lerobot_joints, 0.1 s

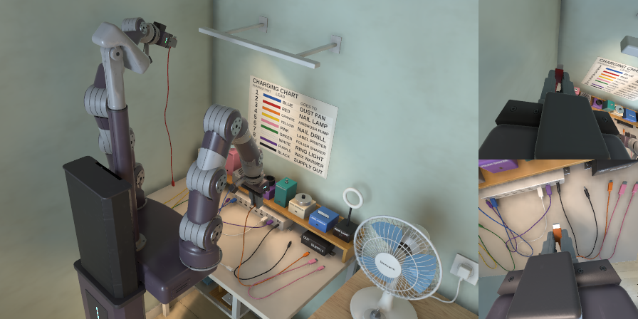R joints -13 10 6 128 -6 22 19, 397 -119 187, 24 2 -97, -1 -100 -2, 15. L joints 28 -12 -19 93 12 53 -18, 378 318 675, 87 28 -42, 26 -96 -11, 15. Torso joints 661. Base. Camera -642 -956 1154, 64 57 -51, 69 -73 4
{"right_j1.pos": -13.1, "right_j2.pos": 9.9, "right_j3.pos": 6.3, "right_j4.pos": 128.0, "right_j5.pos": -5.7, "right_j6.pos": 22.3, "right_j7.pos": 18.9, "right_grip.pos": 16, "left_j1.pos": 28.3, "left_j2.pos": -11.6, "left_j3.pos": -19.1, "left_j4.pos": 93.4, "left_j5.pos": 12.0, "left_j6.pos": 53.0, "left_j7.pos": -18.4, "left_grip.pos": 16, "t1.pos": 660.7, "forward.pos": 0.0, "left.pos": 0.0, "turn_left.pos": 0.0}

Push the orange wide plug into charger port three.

{"right_j1.pos": -20.8, "right_j2.pos": 15.6, "right_j3.pos": 7.1, "right_j4.pos": 122.2, "right_j5.pos": -8.0, "right_j6.pos": 21.7, "right_j7.pos": 28.3, "right_grip.pos": 0, "left_j1.pos": 28.4, "left_j2.pos": -11.5, "left_j3.pos": -19.1, "left_j4.pos": 93.3, "left_j5.pos": 12.2, "left_j6.pos": 53.0, "left_j7.pos": -18.6, "left_grip.pos": 0, "t1.pos": 660.7, "forward.pos": -0.1, "left.pos": 0.0, "turn_left.pos": 0.0}
